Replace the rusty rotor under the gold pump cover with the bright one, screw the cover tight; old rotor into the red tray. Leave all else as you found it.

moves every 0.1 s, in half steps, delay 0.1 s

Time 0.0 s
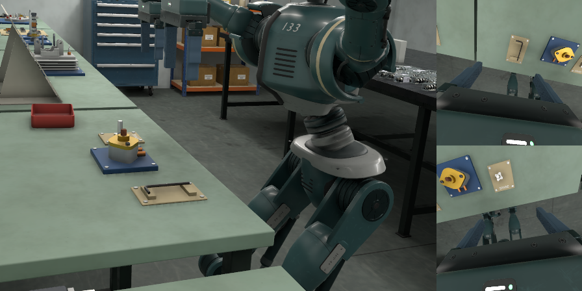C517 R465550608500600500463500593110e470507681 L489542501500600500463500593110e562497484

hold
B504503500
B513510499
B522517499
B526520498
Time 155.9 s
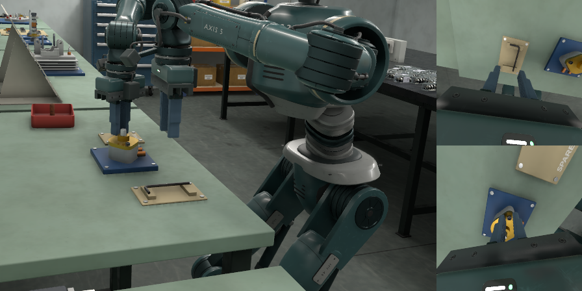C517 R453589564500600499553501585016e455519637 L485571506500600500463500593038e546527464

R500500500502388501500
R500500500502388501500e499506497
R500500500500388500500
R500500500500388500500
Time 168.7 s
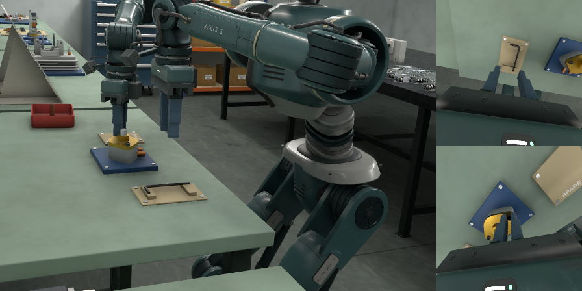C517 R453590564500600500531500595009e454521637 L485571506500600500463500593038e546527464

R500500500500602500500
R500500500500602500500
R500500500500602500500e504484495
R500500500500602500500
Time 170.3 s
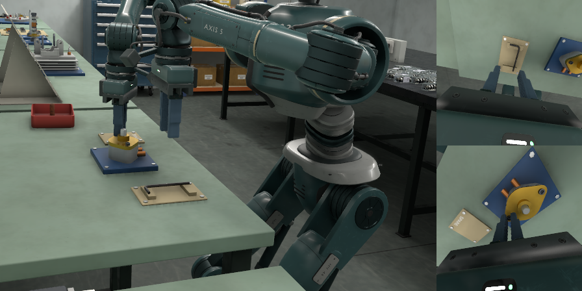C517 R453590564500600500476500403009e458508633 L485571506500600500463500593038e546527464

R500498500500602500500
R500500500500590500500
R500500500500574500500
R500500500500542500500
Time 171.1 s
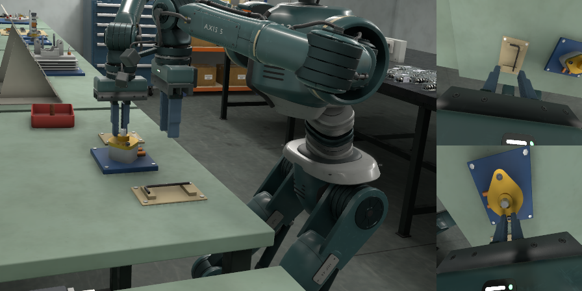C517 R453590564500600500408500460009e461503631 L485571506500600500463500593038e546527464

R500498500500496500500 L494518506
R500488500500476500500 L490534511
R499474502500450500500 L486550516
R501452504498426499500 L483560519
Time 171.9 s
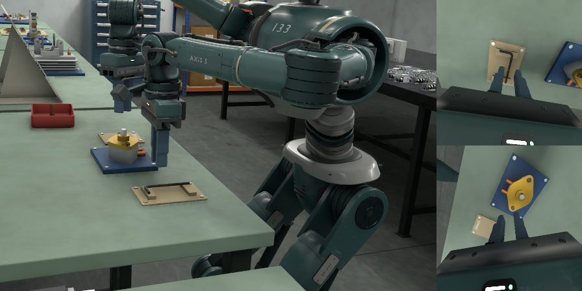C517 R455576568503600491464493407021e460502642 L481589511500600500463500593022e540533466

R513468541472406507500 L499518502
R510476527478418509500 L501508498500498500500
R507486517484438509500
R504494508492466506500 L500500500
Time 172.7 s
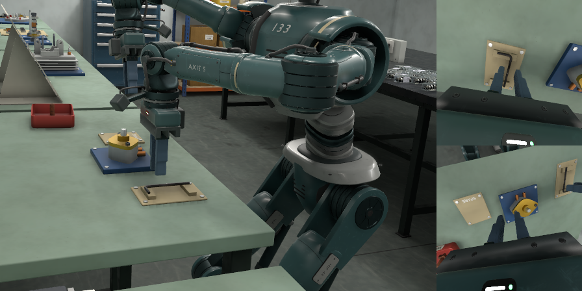C517 R458568576510596475536473411023e460510664 L480592512500600500462500593022e540535466

L498520499
L498532499
L500538500
L500532500
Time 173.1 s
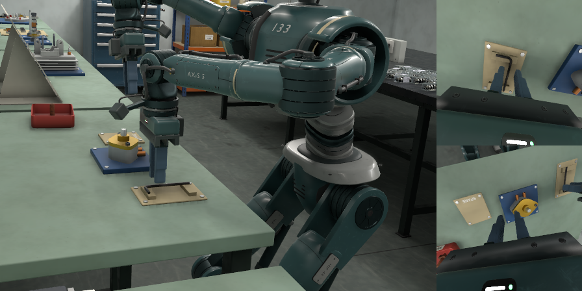C517 R458568576510596475535473411023e460510664 L480597512500600500462500593022e540537466

L500520500
L498510499
hold
hold
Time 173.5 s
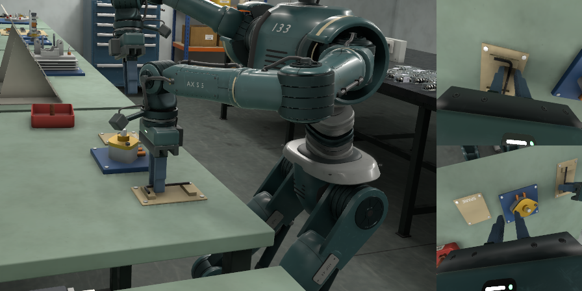C517 R458568576510596475535473410023e460510664 L480601511500600500462500593022e540539466

L502500501500500500478
hold
hold
hold
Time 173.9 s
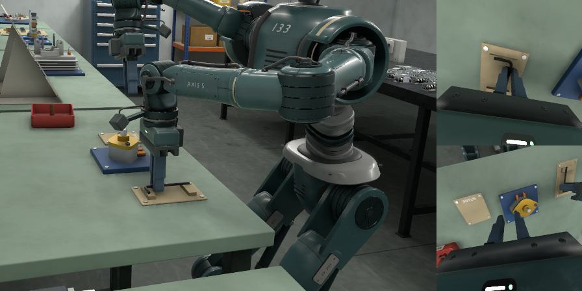C517 R458568576510596475535473410023e460510664 L480601512500600500462500593006e540540466

hold
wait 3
L500488500e497490501
L500474500e501480498
L496456505502500501500
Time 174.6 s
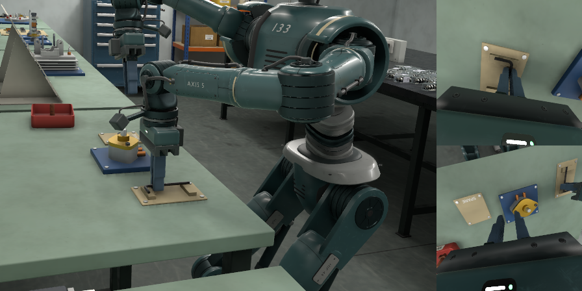C517 R458568576510596475535473410023e460510664 L480600512500600500462500593005e540539466

L494442513506500502500
L484440535514500507500
L476448555524500510500
R505494498494500498500 L470458568530502511500
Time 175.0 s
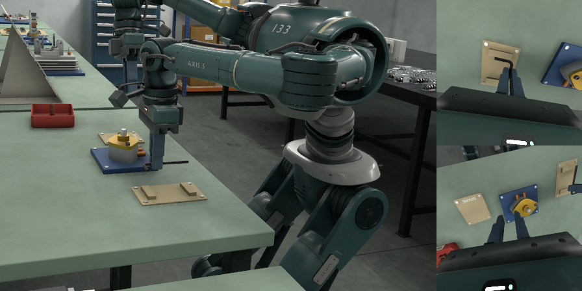C517 R458568576510596475535473410023e460510664 L478588517496600508462491592005e539534467

R511486493487500495500 L469462572533502514500
R519478488478500490500e506508532 L467462575533500514500
R526472486470500488500 L467460575533500514500
R526470486469498487500 L468462574533500514500
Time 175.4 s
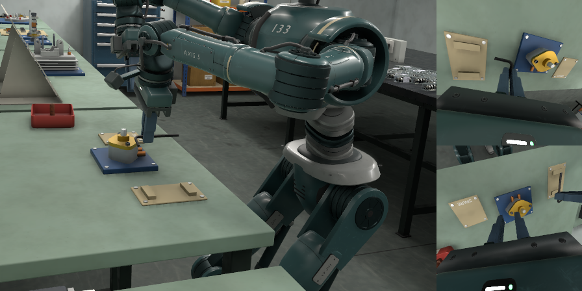C517 R460566575513593466534463413023e461511668 L472580530489595529465469588005e536536468

R527470484467498486500 L468462574533500514500e484512509
R528472480467500486500 L467460571533500514500e484510509
R529476478469500487500 L470460568531500513500e481514512
R526492473476500490500 L475466559528500512500e483516511
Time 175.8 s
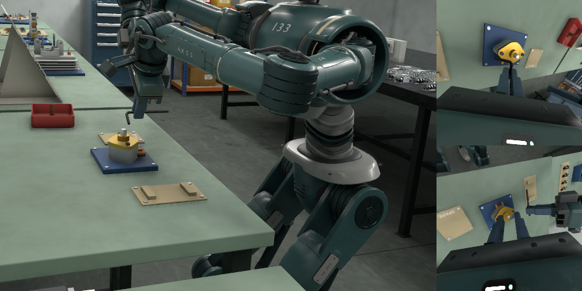C517 R466559571522580444530440425023e462516676 L465571546480584551469445578005e532538470

R523508472484500492500 L479474548522500510500e486516510
R515514476 L485482531515500505500e492510506
R508512484 L492488518509500503500
L497496509
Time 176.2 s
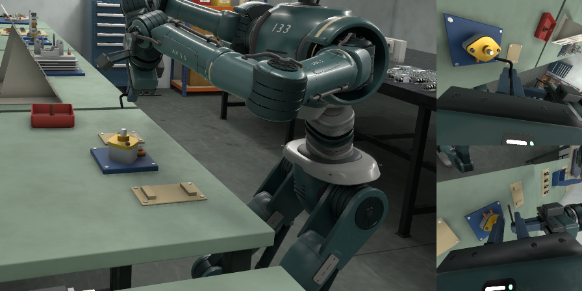C517 R471560565526571435526430434023e461520675 L460565557474572565473431567005e528541473

L499500504502500501500
R500502500 L500500500
hold
hold
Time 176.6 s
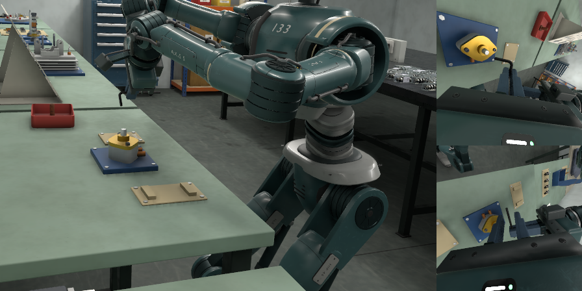C517 R471560565526571435526430434023e461520675 L460565558474571566474429566005e528541473

hold
R501506496
R503512492
R505520485498500499500
R507524481
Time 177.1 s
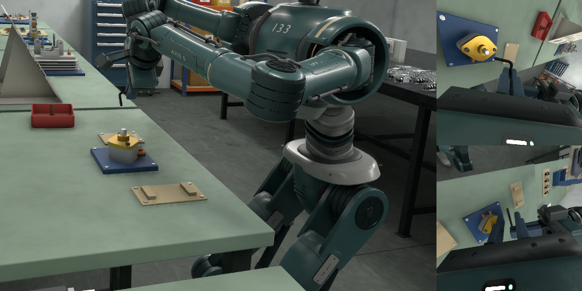C517 R471562564526571435526430434023e461520674 L460565558474571566474429566005e528541473

R505520485
R503510491
R504504495
R501502498
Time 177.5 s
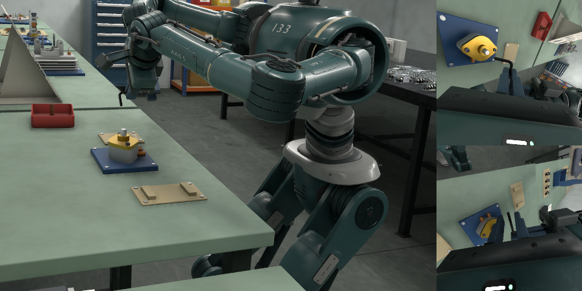C517 R472565561526570434526429434023e459521671 L460565558474571565474429566005e528541473

hold
R499500502500500500477
hold
R500500500
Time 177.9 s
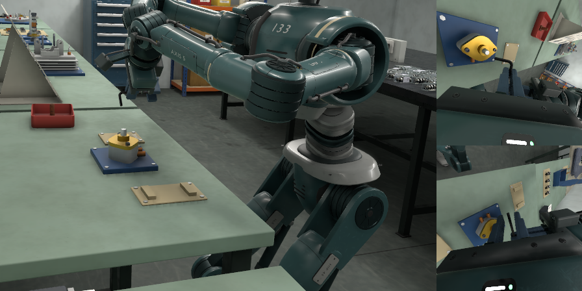C517 R472566561526570434526429434013e459522671 L460565558474571565474429566005e528541473

hold
hold
hold
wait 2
L500500500500500500517
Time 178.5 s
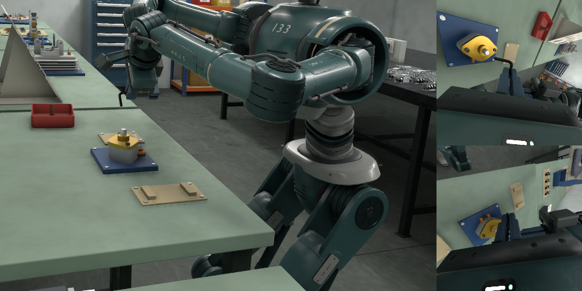C517 R472566560526570434526429435004e459522671 L460565558474571565474430566005e528541473

hold
hold
hold
hold
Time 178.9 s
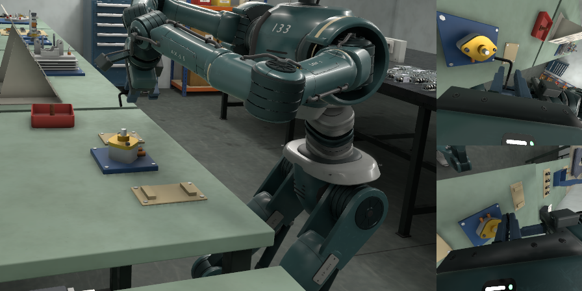C517 R472566561526570434526429434004e459522671 L460565558474571565474430566022e528541473

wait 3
L503492492
L508482484
R493498495503500503500 L514470467498500499500
R486500493511500506500 L521466452494502498500
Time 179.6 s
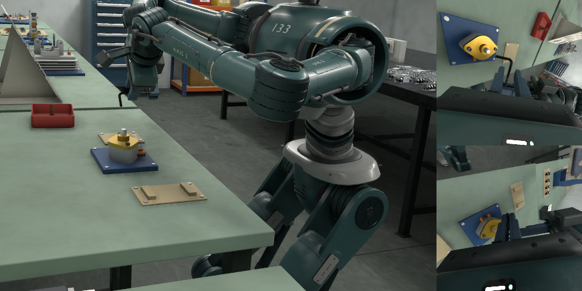C517 R472566560526571435527430434004e459521670 L461561554474571565473430566022e531540471

R472506484521502507500 L528482438485502495500
R461512478528502510500 L536502428475500491500
R454514475531500513500 L538516420470500488500e536472483
R452516475531500513500 L539522418467500486500
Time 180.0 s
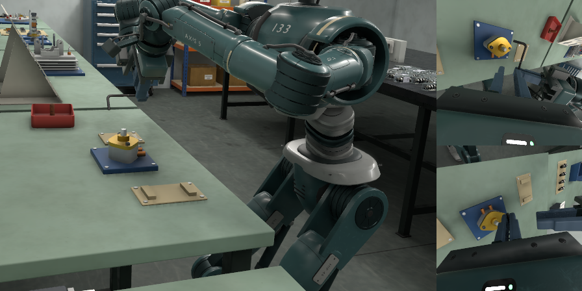C517 R465568557521582447530443424004e457517662 L467560541478580555471440575022e536537468

R451516477531500513500 L541524419467500486500
R455514478531496515500e502470420 L541524419467500486500
R468508482519474519500 L542524417465500486500
R482504492507450523500 L541522419465500486500
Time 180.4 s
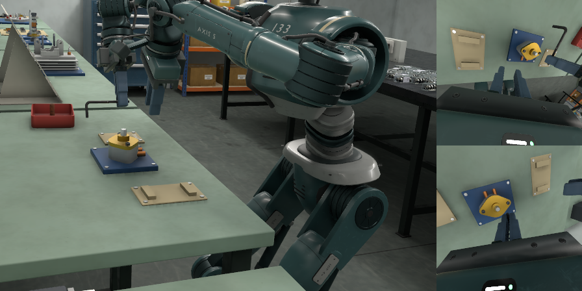C517 R455570552513594468538465414004e457511645 L476565523486593534466464587022e543532465

R487504495499424527500 L538522420467500486500
R487502494496406530500 L538518422469500487500
R489504494496398530500 L534516433472500488500
R489504494496396530500 L526514450478500490500
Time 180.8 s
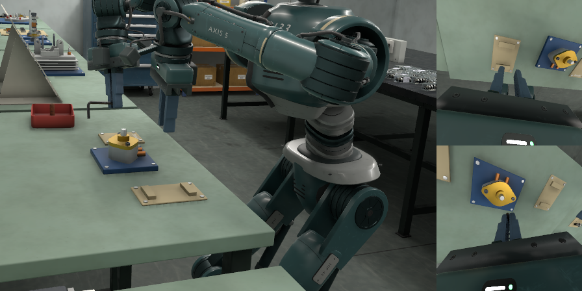C517 R452571550511596474585478453004e456513639 L485569506496599510463489592022e549530463

R487504495496396528500e498512480 L516508465485500495500
R487502494499396527500e501508479 L510504478491500497500
R489504494500394525500e500510477 L506502489
R487504494500392523500
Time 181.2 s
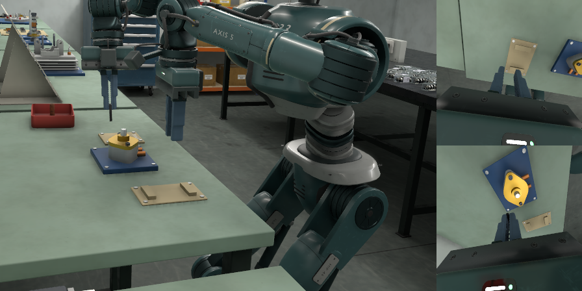C517 R449572549508598481593500538004e455517633 L488571499500600500463500593022e551530462

R487502494499394521500
R489504496502394520500
R489502494502394520500
R487502494502396518500
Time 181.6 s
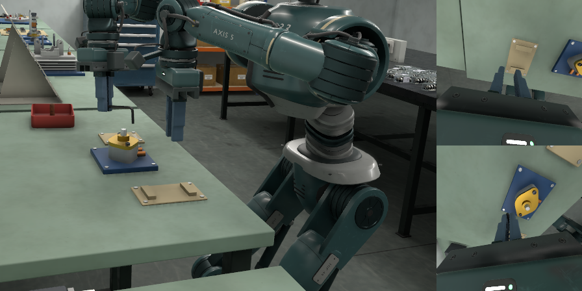C517 R447573548505599487537510593004e455520628 L488571499500600500463500593022e551530462

R487504494504410514500
R485504495505430510500
R482510492512462508500
R477518488516486508500
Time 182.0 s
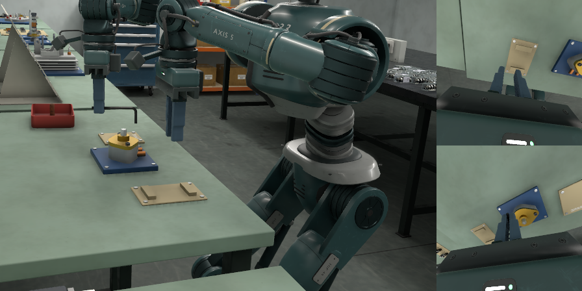C517 R444574547503600493487508599004e456521625 L488571499500600500463500593022e551530462

R484524490513498505500
R492526497
R497524501 L499500502
R500518500
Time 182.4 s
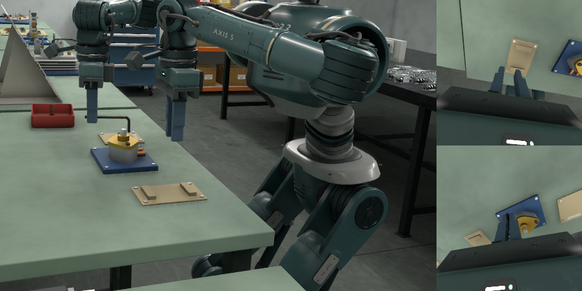C517 R441579545500600501485499599004e458524618 L488571499500600500463500593022e551530462

R500510500
hold
R500500500
hold
hold
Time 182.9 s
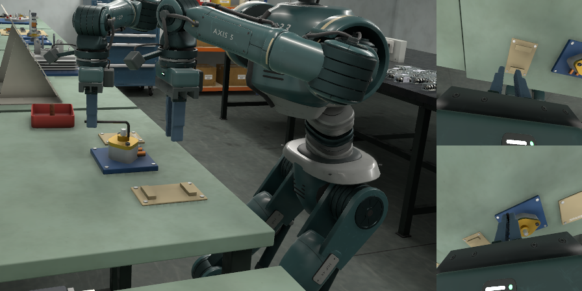C517 R441581545500600500485500599004e458524618 L488571499500600500463500593022e551530462

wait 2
R499502496
R501502492499500502500
R501504492
R500504494
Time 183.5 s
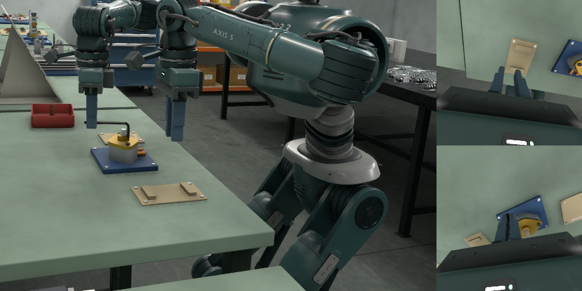C517 R441581544499600500485500599004e458524617 L488571499500600500463500593022e551530462

R499506497
R500506500
R500506500
R500506500
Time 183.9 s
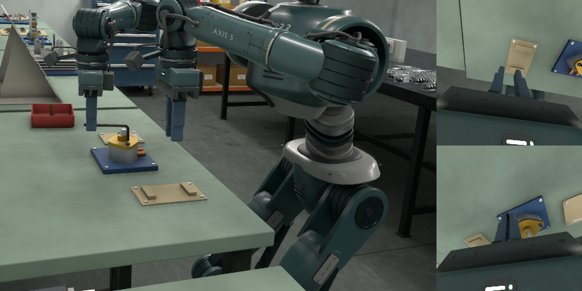C517 R441582544499600500485500599004e458525616 L488571499500600500463500593022e551530462

R501506498500496500500
R501504496
R499502502500502500500
R497502508500510500500
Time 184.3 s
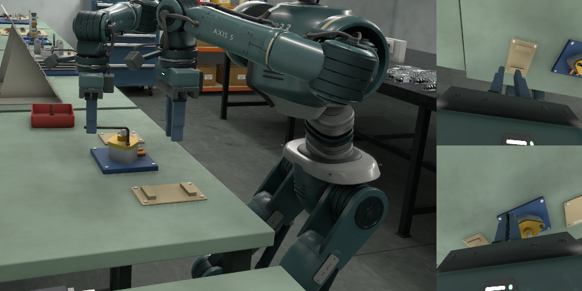C517 R441583543499600500484500599004e458526616 L488571499500600500463500593022e551530462

R499504504
R501504498500498500500
hold
R501500498
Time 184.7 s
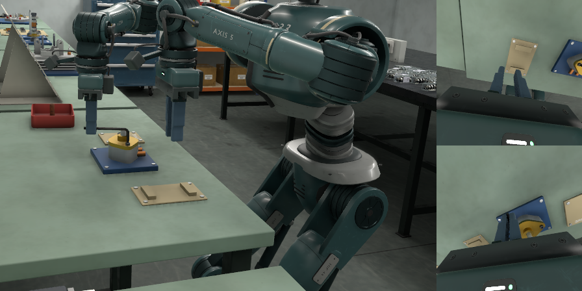C517 R441584544499600500486500599004e458526616 L488571499500600500463500593022e551530462

hold
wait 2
R499498504500506500500
R499498510500516500500
R498500518498526499500e495488521
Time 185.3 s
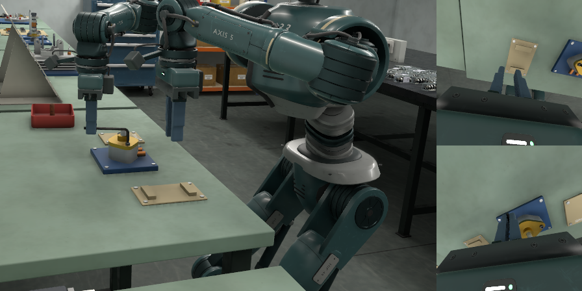C517 R441584545499600500491500600004e458526617 L488571499500600500463500593022e551530462

R500500523498534499500e493488525
R502500526500538500500
R504500525502538501500
R504500525502538501500
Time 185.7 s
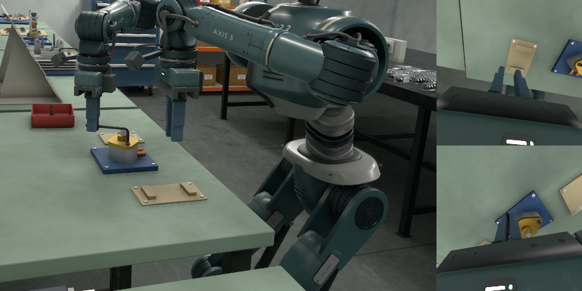C517 R441584550499600500518501598004e456523623 L488571499500600500463500593022e551530462

R506500525500538500500
R509500524500538500500
R510500525501538498500
R511500523501538498500
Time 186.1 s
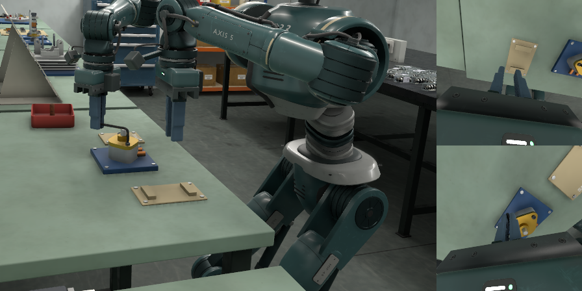C517 R442584554498600500541501591004e455523627 L488571499500600500463500593022e551530462

R513500524501540498500
R516500522501540498500
R516500520502540501500
R519500519502540501500
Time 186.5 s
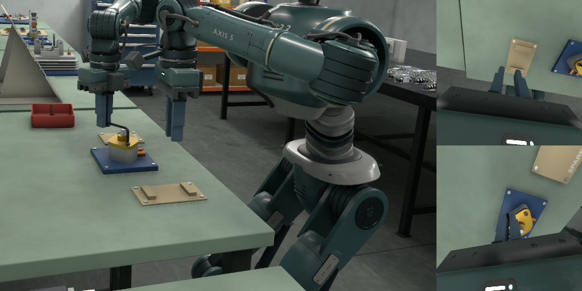C517 R445584559499600500565501576004e455521632 L488571499500600500463500593022e551530462

R519500519501540498500
R519502517501540498500
R522500516501540498500
R523500514500540500500
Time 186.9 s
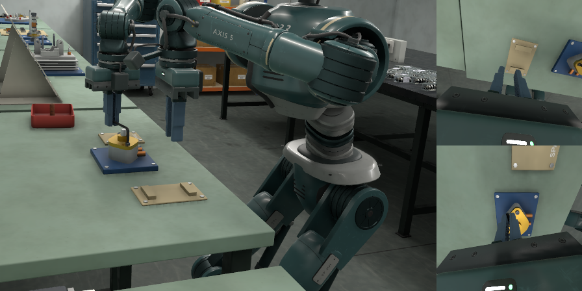C517 R449584562499600500584501555004e454520636 L488571499500600500463500593022e551530462

R525500513500540500500e503484510
R526500511501540498500
R526500509501540498500
R527500507501540498500
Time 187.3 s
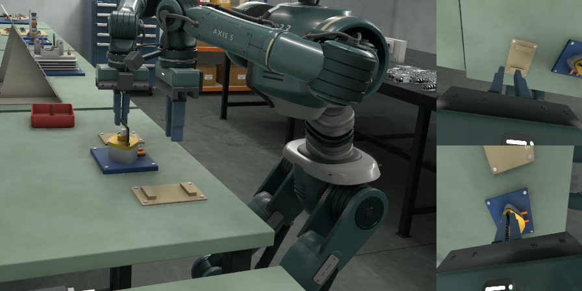C517 R454584565499600500596501529004e455517638 L488571499500600500463500593022e551530462

R530500506501542498500
R528500504501542498500
R529500502501540498500
R532500499501540498500
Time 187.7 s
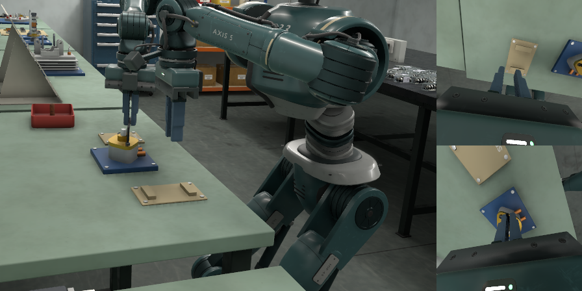C517 R459584566499600501600501501005e455516638 L488571499500600500463500593022e551530462

R533500497499542497500
R532502494499542497500
R532502492499540497500
R534502488499540497500
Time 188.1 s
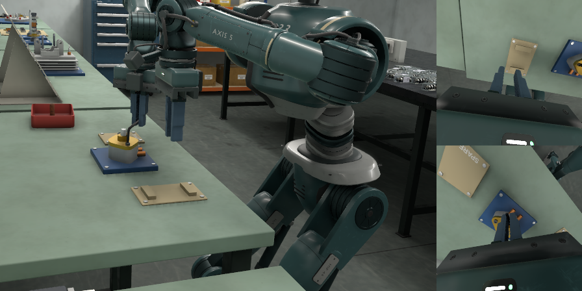C517 R464584565499600501596501472006e456514637 L488571500500600500463500593022e551530462

R534500487499540497500
R533500484499540497500e507486479
R532502481499540497500
R531502479497540497500
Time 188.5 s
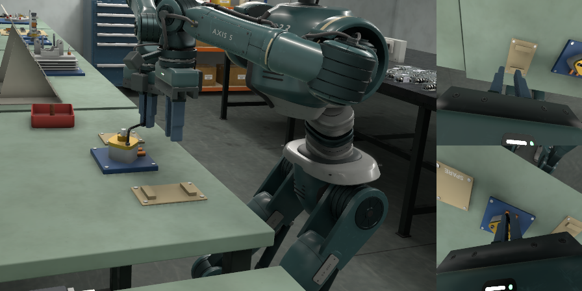C517 R470584563499600502582502443006e457511633 L488571500500600500463500593022e551530462

R529502476497540497500
R528502474497542497500
R527502471497542497500
R526502469496540499500
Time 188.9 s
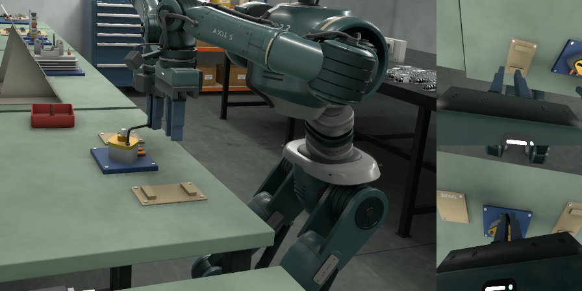C517 R474584560500600502563502422007e459509629 L488571500500600500463500593022e551530462

R524502466496540499500
R523502466496540499500
R519502462494540498500
R518502462494540498500
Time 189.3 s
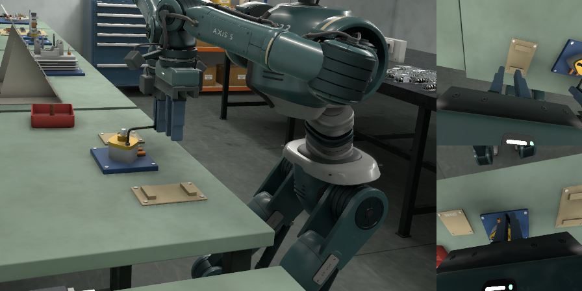C517 R477584556500600503542503409007e460508625 L488571500500600500463500593022e551530462

R514500458494542498500
R513500458494542500500
R509502456494540500500
R507502456494540500500
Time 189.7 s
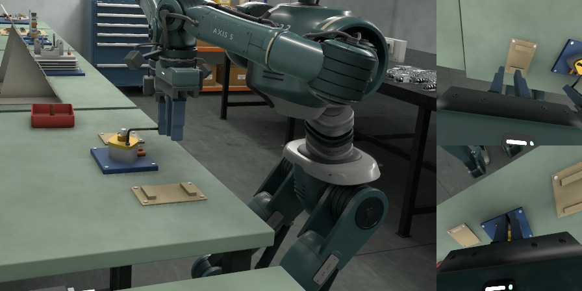C517 R479584551501600503511503401007e463507618 L488571500500600500463500593022e551530462

R503502455494540500500
R499502453493542502500
R497502454493542502500
R493500453493542502500
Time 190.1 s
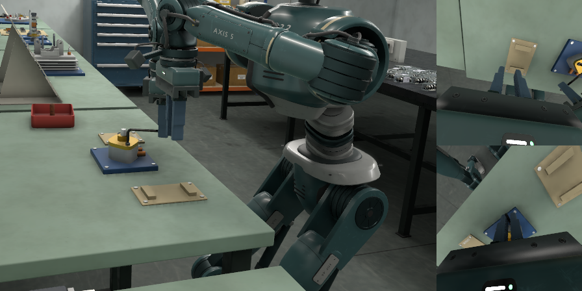C517 R479584546501600503482504402007e465507613 L488571500500600500463500593022e551530462

R490502454493540502500
R489502458493532502500
R489502464491524501500
hold
